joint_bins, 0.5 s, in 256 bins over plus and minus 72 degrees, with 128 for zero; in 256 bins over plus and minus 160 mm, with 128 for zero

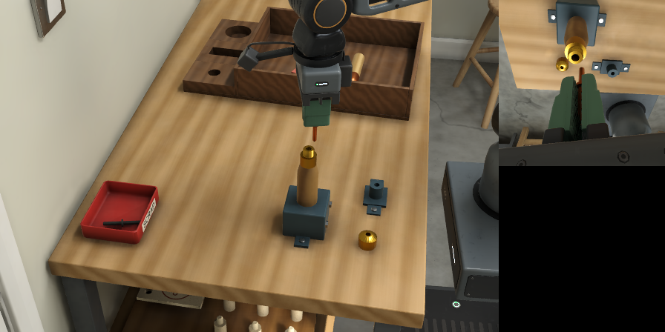R joints -25 8 87 0 85 -165, 439 174 220, -1 -1 -100, 17 -99 1, 5. Torso joints 356. Base. Camera 418 1068 835, 11 -77 -62, -99 -12 -2

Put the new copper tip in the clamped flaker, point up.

128 131 124 128 129 128 0 128 128 128 128
